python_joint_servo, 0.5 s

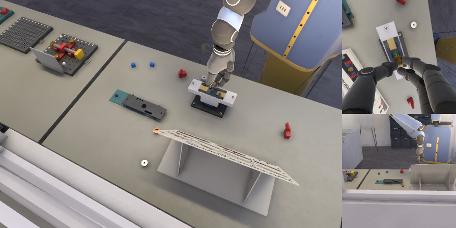R joints 133 17 -118 117 -61 34 6, 602 6 1006, -7 -3 -100, -100 -2 7, 2, tips 0 -13 176, 15 17 179, -15 6 176. Torso joints 558. Base. Camera 1088 376 1746, -29 -44 -85, -77 64 -6
arm.servo_j([2.322, 0.298, -2.057, 2.049, -1.058, 0.602, 0.112])
arm.gripper.move(0.002)
arm.move_thumb(0.000, -0.013, 0.176)
arm.move_index(0.015, 0.017, 0.179)
arm.move_middle(-0.015, 0.006, 0.176)
torso.move(0.558)
base.move(0.000, 0.000, 0.000)

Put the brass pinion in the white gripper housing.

arm.servo_j([2.309, 0.296, -2.075, 2.044, -1.060, 0.583, 0.081])
arm.gripper.move(0.000)
arm.move_thumb(0.000, -0.011, 0.175)
arm.move_index(0.015, 0.011, 0.177)
arm.move_middle(-0.015, 0.009, 0.177)
